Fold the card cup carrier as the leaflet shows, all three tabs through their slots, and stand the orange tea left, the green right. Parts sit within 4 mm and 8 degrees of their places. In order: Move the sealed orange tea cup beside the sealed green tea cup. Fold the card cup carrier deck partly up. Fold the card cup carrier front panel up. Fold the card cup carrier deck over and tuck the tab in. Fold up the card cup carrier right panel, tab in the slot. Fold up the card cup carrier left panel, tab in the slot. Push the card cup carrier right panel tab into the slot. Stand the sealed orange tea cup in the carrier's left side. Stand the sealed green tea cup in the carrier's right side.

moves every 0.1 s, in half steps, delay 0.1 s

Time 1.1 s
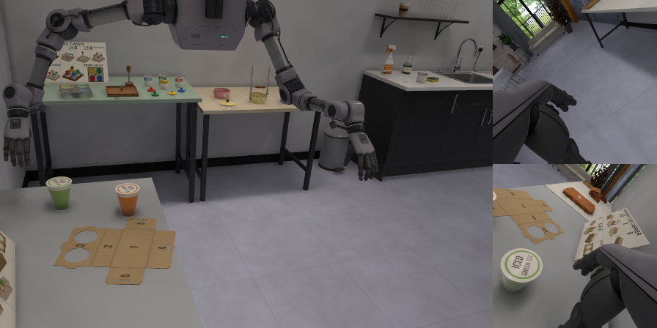C525 R315665588500600500534500406096t515488623i526605624m505606625r484606622l460602603e330559659 L613656590500600500466500594096t515512623i526395624m505394625r484394622l460398603e559610679

hold
R517502499500494500500 L492488501497502499500
R544506497500482500500 L477468503492504497500
R579512493499468498500 L460442503489506494500
R605514492497458499500 L447424507484508493500
R619516490497452499500 L438414508482510494500
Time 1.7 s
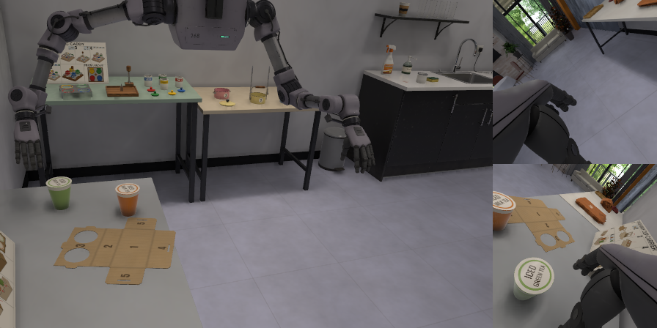C525 R329667587500600499551499414096t515488623i526605624m505606625r484606622l460602603e331562660 L606646591504600492470508595096t515512623i526395624m505394625r484394622l460398603e556613686

R627516489499448498500 L434410508480510493500
R624518490499450498500 L438412506482510494500
R625516490498448496500 L435410505481510495500
R625516490500450496500 L438412506481510495500
R627518489501448497500 L436410507481510495500
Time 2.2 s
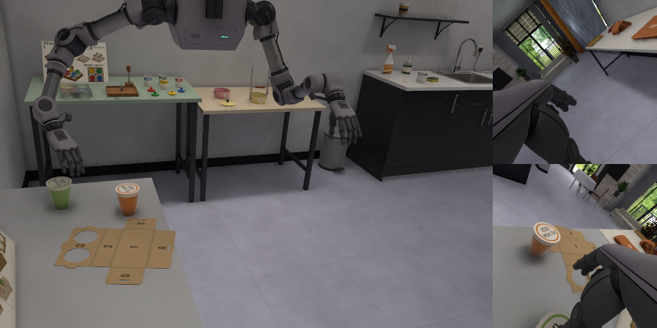C525 R361672585502600498584497446096t515488623i526605624m505606625r484606622l460602603e338578660 L589622592509596475479526594096t515512623i526395624m505394625r484394622l460398603e552616694

R627518489499448498500 L444420506483508496500
R625516490498450496500 L458438504486506497500
R625516490500450496500 L473464502491504499500
R627516487501448497500 L489484500
R609514488501456497500 L499496498500502500500
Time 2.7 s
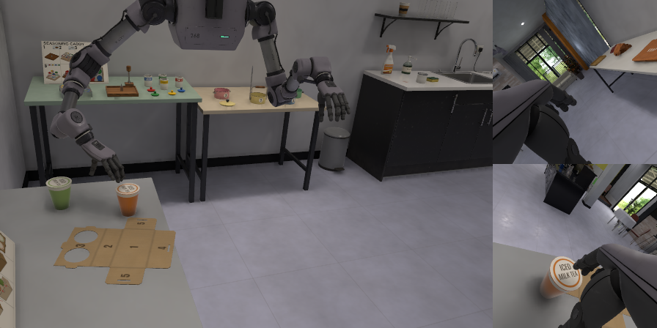C525 R394676583504600499599496488096t515488623i526605624m505606625r484606622l460602603e354598653 L580609592510593465484537592096t515512623i526395624m505394625r484394622l460398603e547618694

R587510490501466497500 L502500499
R550506497501478497500
R522502500 L498502501
hold
hold
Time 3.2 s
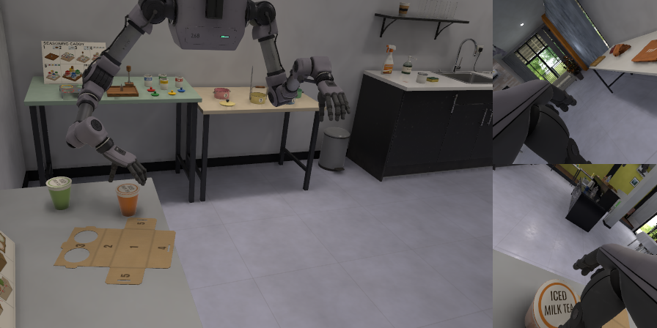C525 R406678581505600500600495506096t515488623i526605624m505606625r484606622l460602603e363605648 L580609592510593465485536592096t515512623i526395624m505394625r484394622l460398603e548618694

hold
hold
Rr501490501l501498501
Rr504458494l505476507
Rr505436467l511447495
Rr504448447l512439467
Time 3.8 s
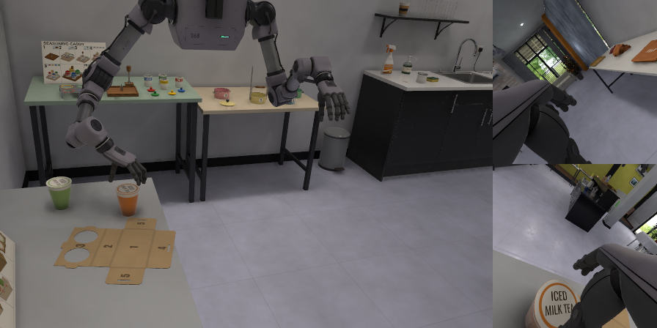C525 R406678581505600500600495506096t515488623i526605624m505606625r488564615l466577610e363605648 L580609592510593465485536592096t515512623i526395624m505394625r484394622l460398603e548618694

Rr501476456l508460453
Rr500496478l502488465
Rr500499493l499501484
Rr500500495l500501494
R501506502l500500496
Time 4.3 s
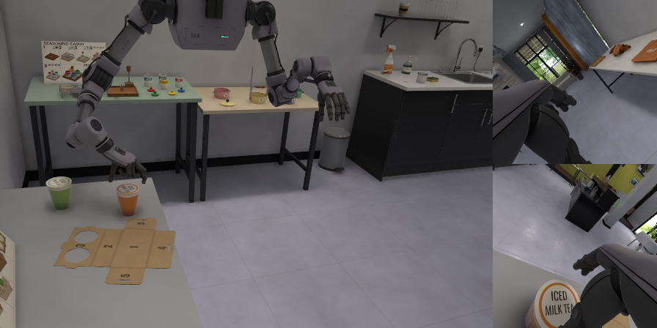C525 R406678582505600500600495506096t515488623i526605624m505606625r489539568l473538562e363605648 L580609592510593465485536592096t515512623i526395624m505394625r484394622l460398603e548618694

R502514504
R500524504r500500499
R500530504502500499500
R499532503
R501530502
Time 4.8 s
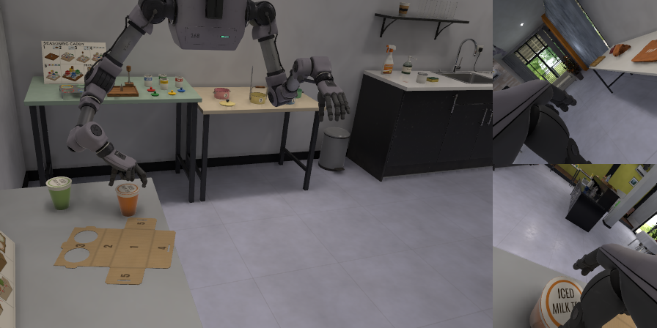C525 R406683583506600501600494506096t515488623i526605624m505606625r489540566l473537560e366607648 L580609592510593465485536592096t515512623i526395624m505394625r484394622l460398603e548618694

R502530499
R500528500
R500522500
R500516500
R500510500
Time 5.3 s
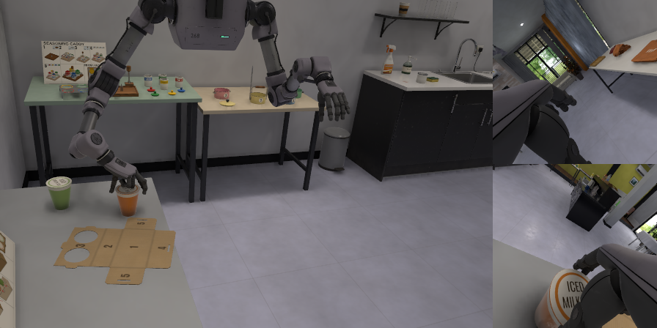C525 R406690583506600501600494506096t515488623i526605624m505606625r489540566l473537560e370609646 L580609592510593465485536592096t515512623i526395624m505394625r484394622l460398603e548618694

hold
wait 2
Rt500504501i500497501m500496500
Rt500507501i499493501m500493500
Rt500510501i499490501m500490500
Rt500502501i499490500m500489500
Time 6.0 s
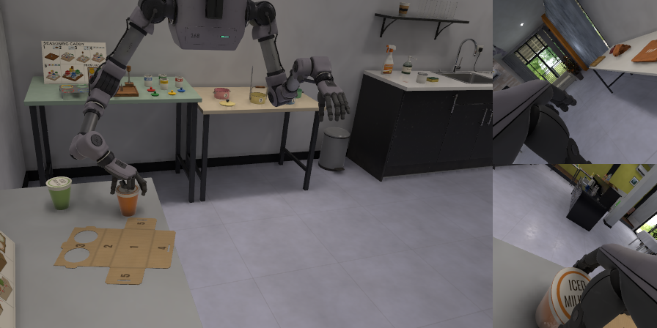C525 R406691583506600501600494506093t515492624i525600626m505601625r489540566l473537560e371610646 L580609592510593465485536592096t515512623i526395624m505394625r484394622l460398603e548618694

Ri499490499m500489500
Ri499490500m500489500
Rt500502500i500501500m500499500
Rt500510502i500501501m500499500r500500499l500500499
Rt500516503i500499501m500498500r500500497l500500497
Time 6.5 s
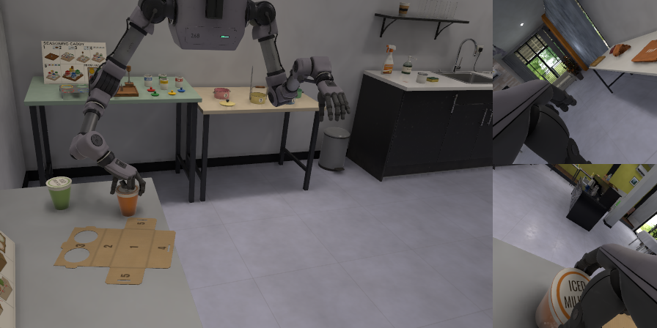C525 R406691583506600501600494506086t515491624i525592625m505592625r489540566l473537560e371610646 L580609592510593465485536592096t515512623i526395624m505394625r484394622l460398603e548618694

Rt500515503i500494501m500495500
Rt500512502i500493500m500494499r500500497
Ri499492500m500492499r500500497l500500498
Rl500500498
Rr500500497l500500498
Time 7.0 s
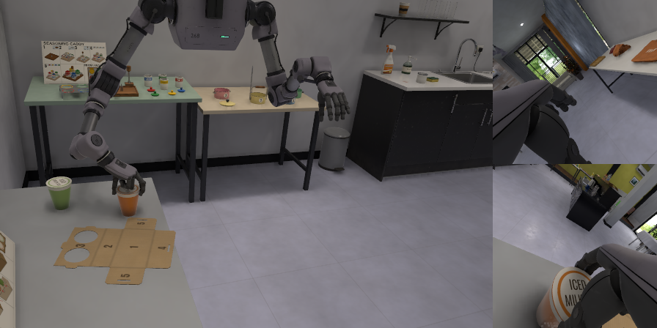C525 R406691583506600501600494506081t515497625i525592625m505593625r489540562l473537556e371610646 L580609592510593465485536592096t515512623i526395624m505394625r484394622l460398603e548618694

Rr500500497l500500498
R500496500
R500488500r500501497l500501498
R499472498
R499456498
R499442498r500501499l500501499
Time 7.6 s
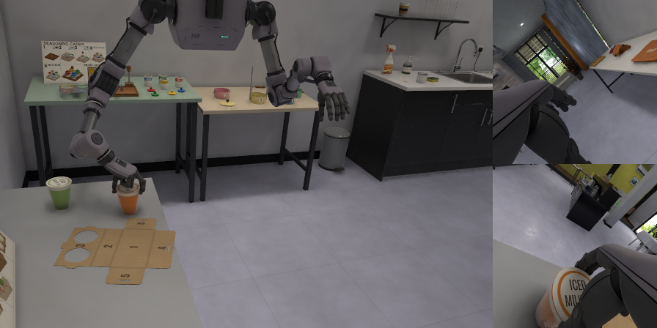C525 R406687583505600501600495506080t515497625i525592625m505592625r488541557l473538553e368608648 L580609592510593465485536592096t515512623i526395624m505394625r484394622l460398603e548618694

R500430500500498500500
R504420500500494500500
R510410503500492500500r500502499l500501499
R518406506500488500500
R520402507500486500500
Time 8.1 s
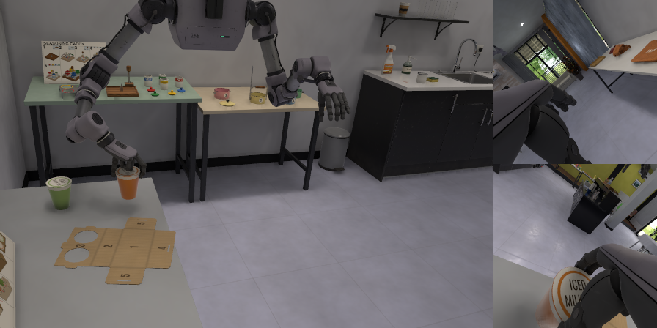C525 R407670583505600501599495509080t515497625i525592625m505592625r488542556l472539552e360602649 L580609592510593465485536592096t515512623i526395624m505394625r484394622l460398603e548618694

R522398506502486499500
R522396506501486497500
R523396508499486498500
R523398510500484500500
R525396509502484499500
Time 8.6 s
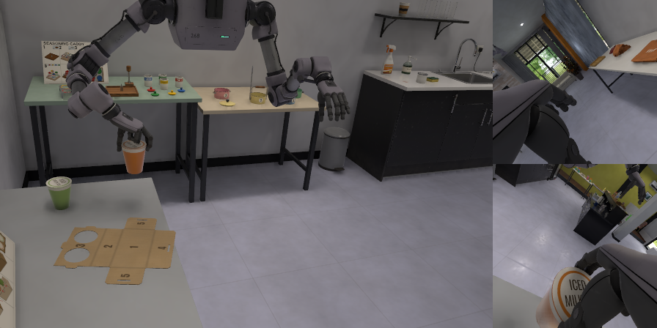C525 R413642586505600501597495523080t515497625i525592625m505592625r488543555l472540551e350590643 L580609592510593465485536592096t515512623i526395624m505394625r484394622l460398603e548618694

R525396507502484499500
R525394507502486499500
R523396508500486500500
R520410507500486500500
R516428507500488500500
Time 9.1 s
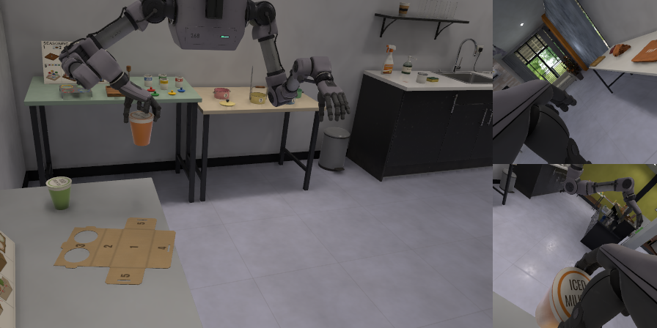C525 R419618588504600502594495534080t515497625i525592625m505592625r488543555l472540551e348585635 L580609592510593465485536592096t515512623i526395624m505394625r484394622l460398603e548618694

R510456504
hold
hold
hold
Rt499509501i500493501
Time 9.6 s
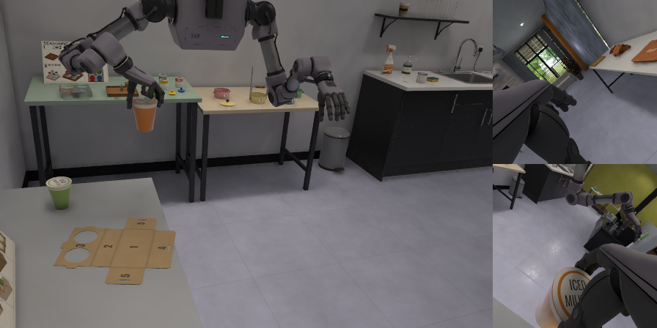C525 R421608589504600502592495539080t515497625i525592625m505592625r488543555l472540551e350584631 L580609592510593465485536592096t515512623i526395624m505394625r484394622l460398603e548618694

B500500499
B501498492
B504494480
B506489466
Rt501510502 B508484452
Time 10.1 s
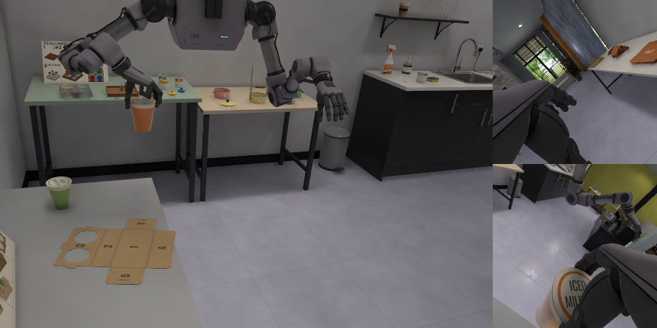C525 R418608589505600502593495537080t514497625i525591626m505592625r488543555l472540551e348584633 L577609589509593465487536592096t515512623i526395624m505394625r484394622l460398603e547618691

B510480440
B512478432
B513476425
B513475421
B512475421
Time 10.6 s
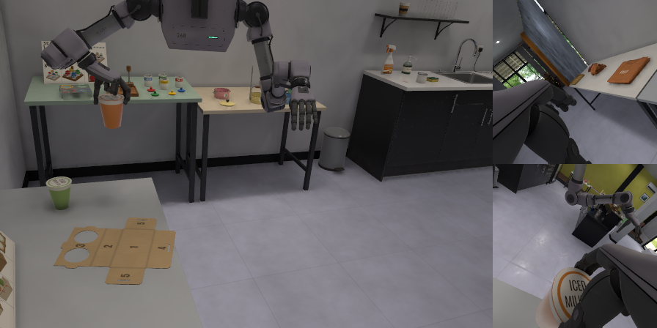C525 R385608594505600501599495514081t514496625i525591626m505592625r488543555l472540551e325584656 L539609555501593463510536593096t515512623i526395624m505394625r484394622l460398603e533618659

B512475421
B512476426
B511478434
B510482444
B508486454
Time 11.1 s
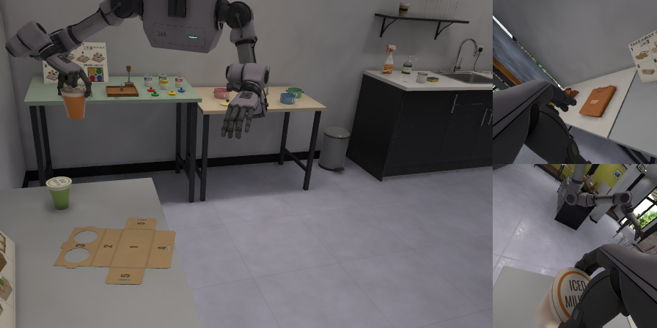C525 R354608607505600500599495490081t514496625i525591626m505592625r488543555l472540551e313584679 L494609533492593464532536588096t515512623i526395624m505394625r484394622l460398603e515618637

B506490467
R502498499 B503494482
hold
Rt502510502m500494500
hold
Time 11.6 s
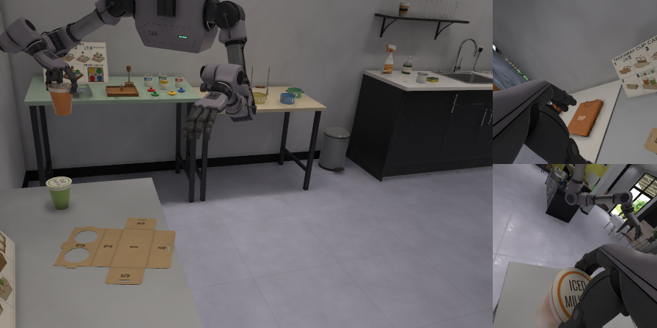C525 R342608615505600499598495479081t514496625i525591626m505592625r488543555l472540551e308584690 L474609526488593465541536584096t515512623i526395624m505394625r484394622l460398603e506618628

hold
hold
R500500500 L500502500
R500504500e500506500 L500506500e500506500
R500512500t499511502e500514500 L500516500e500516500
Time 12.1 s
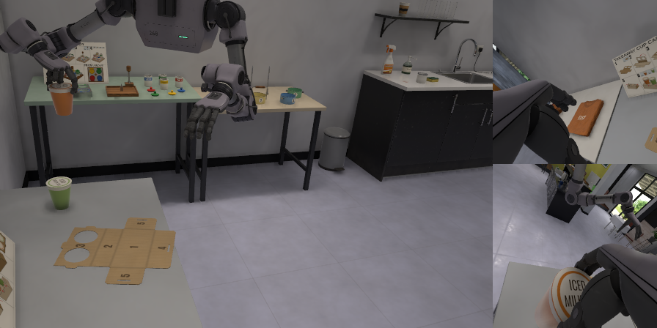C525 R342608614505600499598495479081t516495625i525591626m505592626r488543555l472540551e308585690 L474609527488593465541536584096t515512623i526395624m505394625r484394622l460398603e506618628

R500522500e499524498 L500524500e499526498
R500530500e497532499 L500532500e499534498
R500538500e500540500 L500540500e499542498
R500546500e500544500 L500548500e499546503
R500554500e503548501 L500556500e498548505
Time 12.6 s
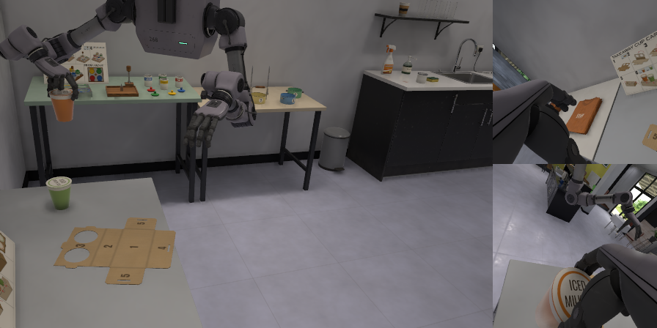C525 R342615615505600499598495479082t515495625i525591626m505592626r488543555l472540551e308591690 L474616527488593465541536584096t515512623i526395624m505394625r484394622l460398603e506625628

R500554500e503548501 L500556500e498546505
R500546500e500546500 L500550500e499544503
R497540499e499542498 L500542500e500544500
R497538499e497540499 L499540498e499542498
R500538500e497540499 L499540498e499542498
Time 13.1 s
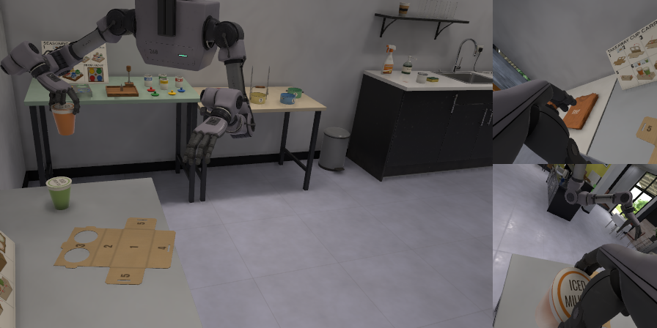C525 R342628615505600499598495479082t515495625i525591626m505592626r488543555l472540551e309604691 L474629527488593465541536584096t515512623i526395624m505394625r484394622l460398603e506637629

R500542500e500542500 L500544500e500544500
R500540500e499542498 L500542500e500544500
R500542500e500542500 L500544500e500544500
R500540500e499542498 L500542500e499544498
R500544500e500544500 L500546500e500546500
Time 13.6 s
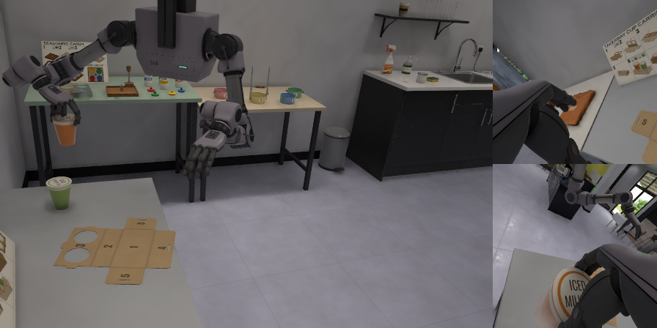C525 R342640615505600499598495479082t515495625i525591626m505592626r488543555l472540551e309617691 L474641526488593465541536584096t515512623i526395624m505394625r484394622l460398603e506650629

R500540500e499544498 L500542500e499544498
R499542498e500544500 L500544500e498544501
R499542498e500542500 L500544500e498544501
R500538500e498540501 L498542501e500542500
R500540500e498540501 L498542501e500542500
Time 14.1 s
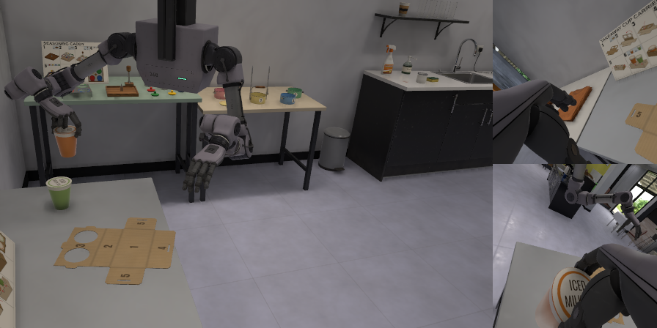C525 R342651614505600499598495479082t515495625i525591626m505592626r488543555l472540551e309626690 L474651527488593465541536584096t515512623i526395624m505394625r484394622l460398603e506659629

R500540500e497542499 L499542498e499544498
R500540500e497542499 L500542500e499544498
R500542500t501511502i500494501e500544500 L500544500e500544500
R497542499e500542500 L500546500e501544502
R498542501e500542500 L500544500e500544500
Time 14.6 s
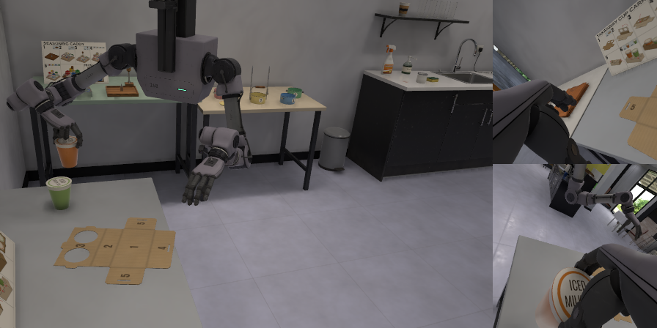C525 R342663614505600499598495479082t515495625i525592626m505592626r488543555l472540551e309640691 L474663527488593465541536584096t515512623i526395624m505394625r484394622l460398603e506672629

R500540500e497542499 L500542500e499544498
R500542500e500544500 L499542498e499544498
R500540500e499542498 L500544500e500544500
R500542500e500544500 L500546500e500544500
R500538500e499542498 L500542500e499544498
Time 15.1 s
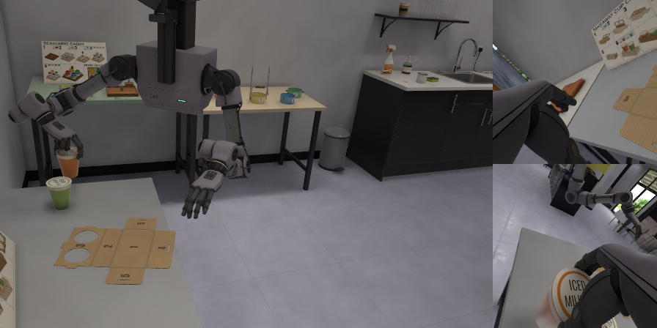C525 R342674615505600499598495479082t515495625i525592626m505592626r488543555l472540551e309651691 L474675527488593465541536584096t515512623i526395624m505394625r484394622l460398603e506684629

R499534498e497540497 L500536500e500544494
R499524498e495532498 L500526500e501536493
R500516500e497522499 L499518498e500524496
R500508500
hold
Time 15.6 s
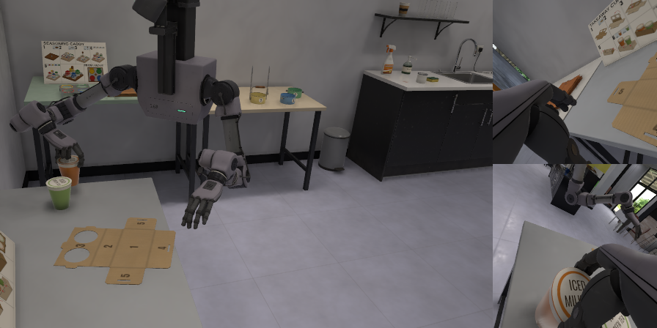C525 R342681614505600499598495479082t515495625i525592626m505592626r488543555l472540551e308658690 L474682526488593465541536584096t515512623i526395624m505394625r484394622l460398603e506691628

hold
hold
R498506501
R499516503
R501526502
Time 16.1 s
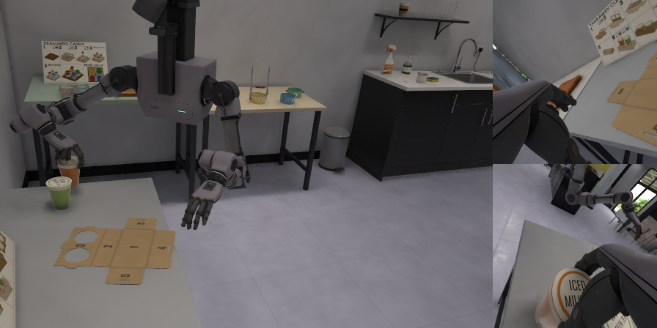C525 R342683615505600499598495479082t515495625i525592626m505592626r488543555l472540551e309659691 L474682526488593465541536584096t515512623i526395624m505394625r484394622l460398603e506691628

R501530502
R500530500
R500524500
R500516500
R499510498
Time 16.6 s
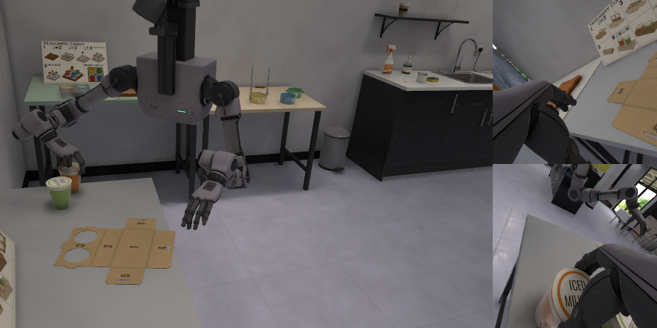C525 R342690615505600499598495480082t515495625i525592626m505592626r488543555l472540551e311661692 L474682526488593465541536584096t515512623i526395624m505394625r484394622l460398603e506691628

hold
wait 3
R500498500
L500500500
hold
hold
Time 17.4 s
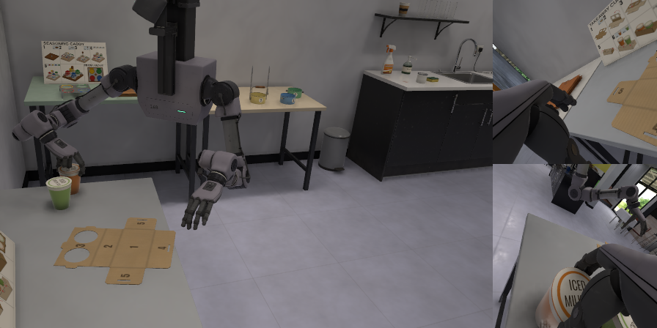C525 R342690615505600499598495479082t515495625i525592626m505592626r488543555l472540551e311662692 L474682526488593465541536584096t515512623i526395624m505394625r484394622l460398603e506691628

R500500500t500506501i500496500m500496500
Rt500501500i500499500m500499500
Rt500499500i500501500m500501500
hold
Rt500500501i500501500m500501500
Rt500501500i500501500m500501500
Rt500498500i500504501m500504500
Rt500496499i501510499m500511500r500498504l500499503
Rt500495499i501511498m500512500r500497506l501498505
Ri501509497r500498507l501498506
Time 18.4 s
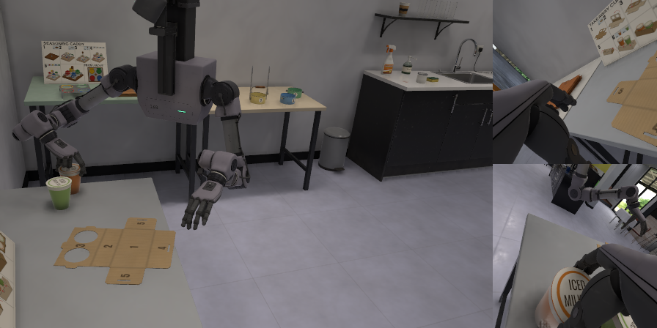C525 R342690615505600499598495479096t515489623i526601626m505601626r488542557l473539553e311662692 L474682526488593465541536584096t515512623i526395624m505394625r484394622l460398603e506691628

Ri500503499r500499506l500499505
Rr500499505
Rt500501500l500500502
Ri500501500
hold
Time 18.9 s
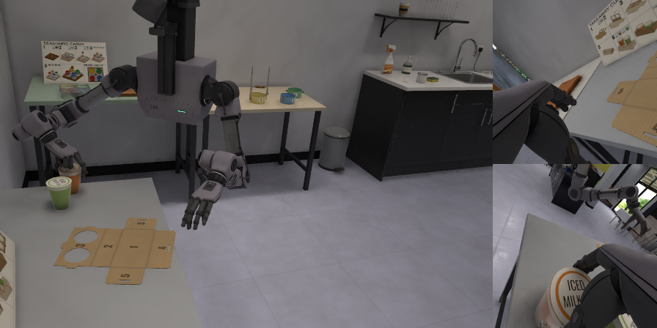C525 R342690615505600499598495479096t515488623i526605625m505606626r489540566l473538559e311662692 L474682526488593465541536584096t515512623i526395624m505394625r484394622l460398603e506691628

hold
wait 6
R502496499
R502488499
R500476500
R498466501
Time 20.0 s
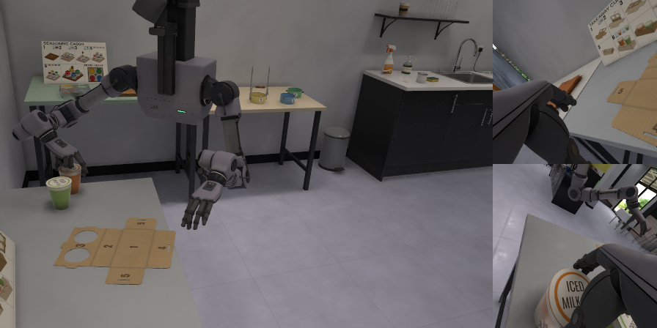C525 R342689615505600499598495479096t515488623i526606624m505606626r489540566l473537559e310661692 L474682526488593465541536584096t515512623i526395624m505394625r484394622l460398603e506691628

R500458500
R500452500
R500456500
R500474500
R500492500499498498500
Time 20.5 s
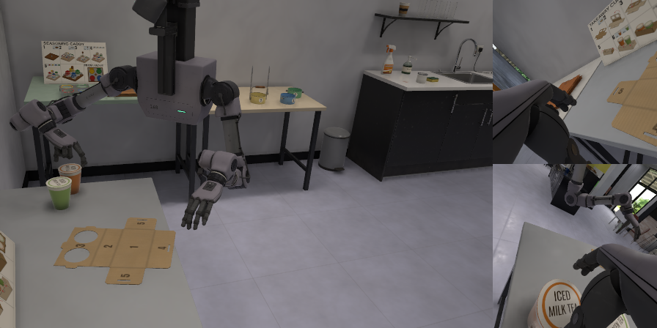C525 R342679615505600499598495479096t515488623i526606624m505606626r489540566l473537559e307656690 L474682526488593465541536584096t515512623i526395624m505394625r484394622l460398603e506691628

hold
R500502500500500500500
hold
Lm500510500r500504501
Lm500534493r502523499l503512505
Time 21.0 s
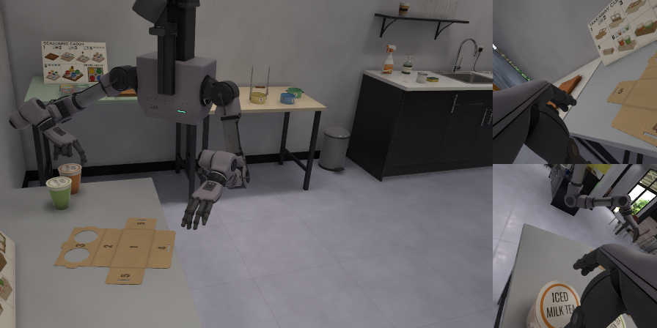C525 R342678615505600499598495480096t515488623i526606624m505606626r489540566l473537559e307656690 L474682526488593465541536584096t515512623i526395624m505396625r484394622l460398603e506691628

Lm500555471r505557480l509542503
Li500501500m500550457r504560455l513562480
Lm500528461r503540449l509549456
Ll504523455
Lm500502492
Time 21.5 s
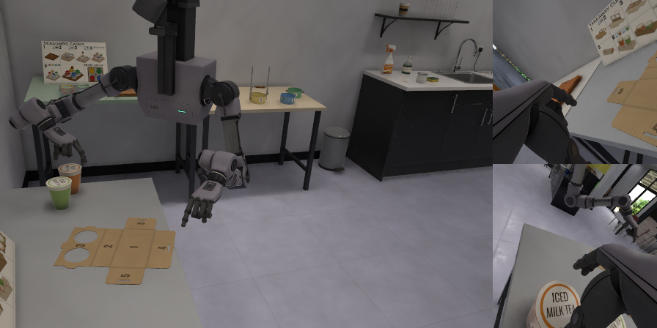C525 R342678615505600499598495480096t515488623i526606624m505606626r489540566l473537559e307656690 L474682526488593465541536584071t515512623i526396625m505456580r489461572l473463569e506691628

Lm500500494r500500495
Lm500500496r500499496l500500497
Rm500495500
Rm500474496
Rm500447477
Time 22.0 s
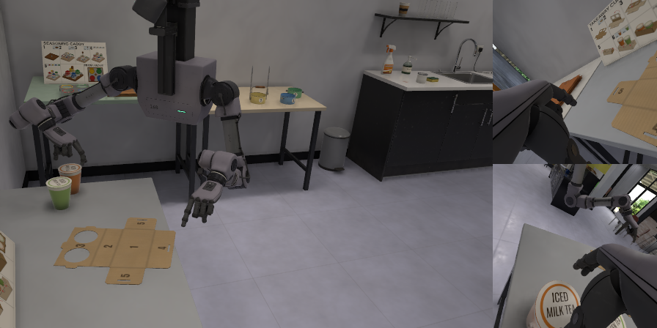C525 R342678615505600499598495480096t515488623i526606624m505598625r489540566l473537559e307656690 L474682526488593465541536584071t515512623i526396624m505456575r489460566l473463560e506691628

Ri500499500m500447458
Rm500465454
hold
hold
hold
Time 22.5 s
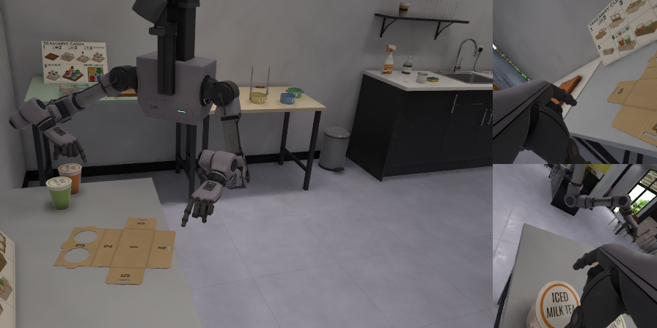C525 R342678615505600499598495480071t515488623i526604624m505544575r489540566l473537559e307656690 L474682526488593465541536584071t515512623i526396624m505456575r489460566l473463560e506691628

Rm500500499
Rt500499500
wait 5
R501500497t500503501i500499501 L497502499i500501501
R499496477500504500500t500509501i499492501 L481508495507504501500t500497501i499508501
R496492452497510499500t500512501i499488501 L461516490514510503500t500493501i499509501
R492488423497514499500t500513500i499487500 L438524480522516506500t500490501i499510500
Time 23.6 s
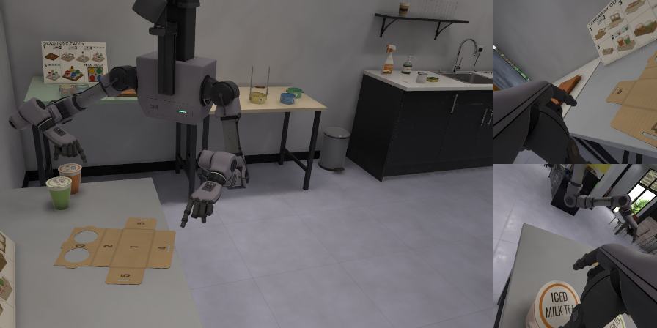C525 R342678613505600499598495479068t515490624i526603625m505544575r489540566l473537559e308658688 L472683526488594467541535584070t515512623i526398625m505456575r489460566l473463560e504692627

R492486406497518499500t500512495i499489495 L423532475526520506500
R494484396497518499500t500512491i499490491 L412538475529520508500t500495500i500504500
R496486396498518501500t500511486i500490487 L412536475528520506500t500499500
R503488397496516502500t500510488i500491488 L411538478530520505500t500492501i499508501m500500499l500500499
R510490399496514500500t500504499i500497500 L413536477530518505500t500498500i500501500l500499500
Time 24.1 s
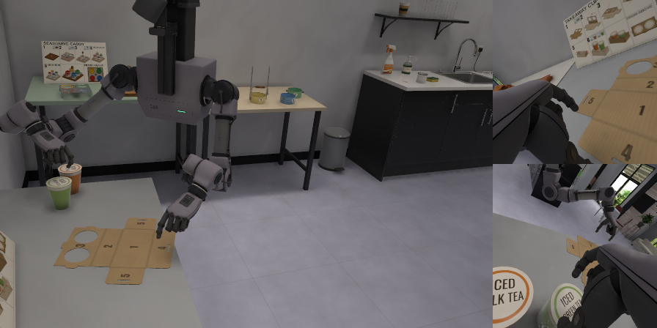C525 R341674587506600496593493464034t516513613i524580614m505544575r489540566l473537559e321669658 L450693521478597495555517582054t515501624i525409626m505456575r489460566l473463560e482687612

R521492398496508500500t500512498i499488496m500500497r500501498l500500499 L412538475532516504500t500496500i500504500
R531496401496504500500t500501498i500499498m500500499r500500501l500500501 L415536477529516503500t500501500i501496500
R544500406496500500500t500500496i500500496m500500501r500500501 L432528481524512501500m500500501
R554504411496494500500i500502499m500500502l500500501 L449522486518508501500t500501500i500497500l500501500
R563508416496490500500t500499500i500501500m500500501 L474514494509504501500
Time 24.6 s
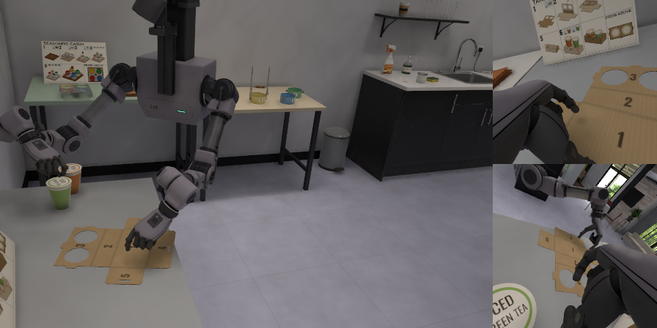C525 R347673564507600494591491460025t516519609i523574610m505544573r489540566l473537560e332668639 L431701516477595521565499576050t515498625i524410626m505456574r489460566l473462560e470677600

R567512421496488500500i500499500
R567526427496486502500
R563542433496482500500
R548564448496482500500
R532584463497484499500
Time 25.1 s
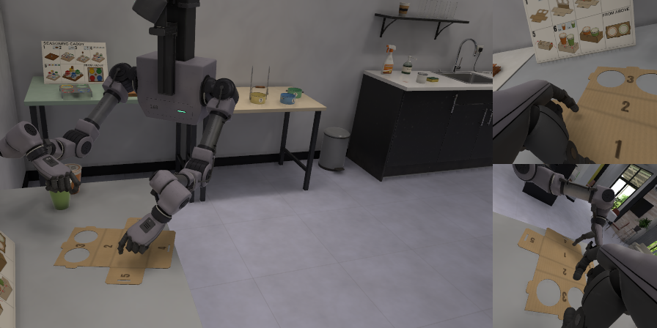C525 R364678544508599492595490471026t516518609i523574610m505544574r489540566l473537560e348664622 L428702516477594525566496575051t515498625i525409626m505456575r489460566l473463560e467675598

R517596482498486501500
R508602493498488501500
R502584499498490501500
R498562501500492500500
R497532499
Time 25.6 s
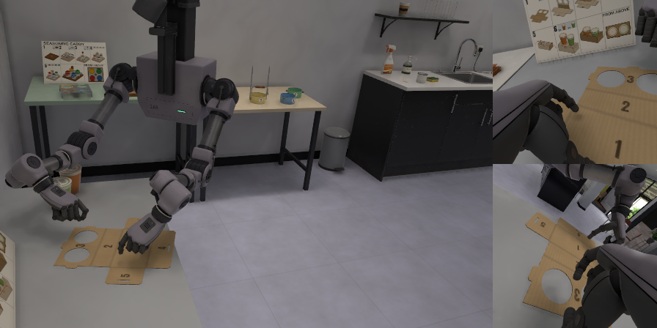C525 R369702539509599492598490484026t516518609i523574610m505544574r489540566l473537560e354664619 L428702516477594525566496575051t515498625i525409626m505456575r489460566l473463560e468675598

hold
R500500500
hold
L500502500
R500504500 L499512498
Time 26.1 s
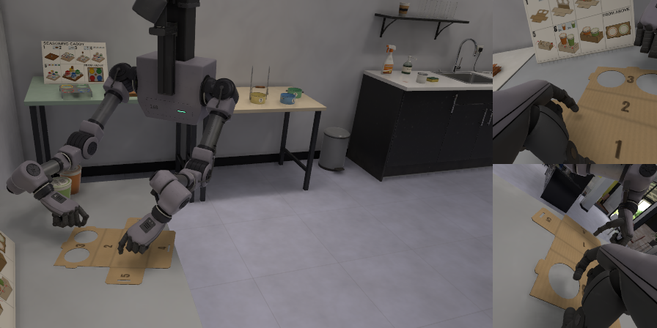C525 R369705539509599492598490485026t516518609i523574610m505544574r489540566l473537560e354664619 L428703516477594525566497575051t515498625i525409626m505456575r489460566l473463560e468675598

R499510498 L498524496
R500516500 L499530498
R500518500 L500528500
R500520500 L500524500
R500520500 L500520500
